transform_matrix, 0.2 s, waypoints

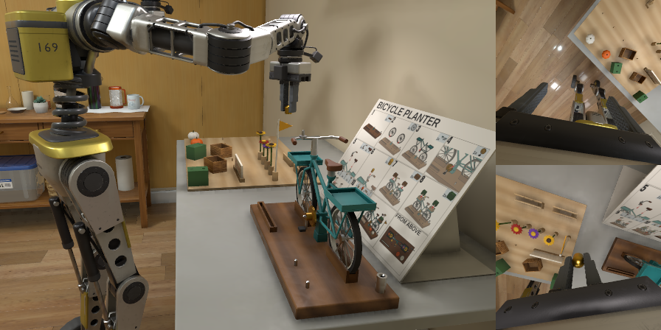R 441 -403 234, 1 0 -100, -1 -100 0, 21. L 354 197 381, 0 0 -100, 0 -100 0, 110. Base. Camera -334 -1144 404, 62 73 -30, 76 -65 1
right matrix: 1.000 -0.012 0.006 0.441 -0.012 -1.000 -0.002 -0.403 0.006 0.002 -1.000 0.234; gripper: 0.021
left matrix: 1.000 0.002 -0.001 0.354 0.002 -1.000 -0.001 0.197 -0.001 0.001 -1.000 0.381; gripper: 0.110
base: 0.000 0.000 0.000

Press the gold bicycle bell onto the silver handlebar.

right matrix: 1.000 -0.011 -0.001 0.404 -0.011 -1.000 -0.001 -0.446 -0.001 0.001 -1.000 0.242; gripper: 0.000
left matrix: 1.000 0.002 0.000 0.354 0.002 -1.000 0.000 0.197 0.000 0.000 -1.000 0.381
